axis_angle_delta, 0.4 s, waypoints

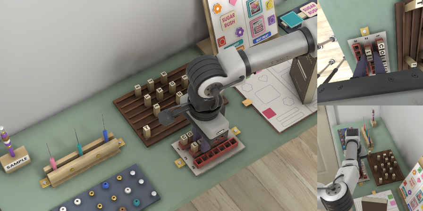R 680 78 788, 0 0 -100, 99 -16 0, 19. Camera 247 573 1769, 46 -40 -79, -67 -74 -2

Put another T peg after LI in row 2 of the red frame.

position: 0.0 0.0 0.7; gripper: 2.6
